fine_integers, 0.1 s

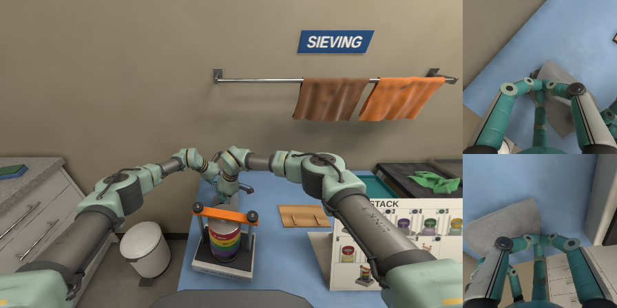R 584 26 874, 4 14 -99, -62 78 8, 1, tips 0 -10 145, 5 4 143, -8 3 144. L 712 42 876, 31 -53 -79, -45 -81 38, 1, tips 0 10 144, 6 1 142, -9 -4 144. Base. Head 0 36. Camera 116 1 1467, 81 0 -59, 0 -100 0
58417,2644,87406,-10002,28833,1816,78,0,-1004,14455,522,366,14276,-827,282,14377,71234,4240,87568,25303,-5028,5890,104,0,989,14397,606,67,14211,-859,-423,14359,0,0,0,11,6270

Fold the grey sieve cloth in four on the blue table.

58383,2614,87151,-9996,28835,1817,0,0,87,13848,-630,-330,13514,567,-342,13540,71209,4182,87358,25302,-5035,5895,0,0,110,13922,-584,362,13507,494,300,13569,-1,11,2,11,6247
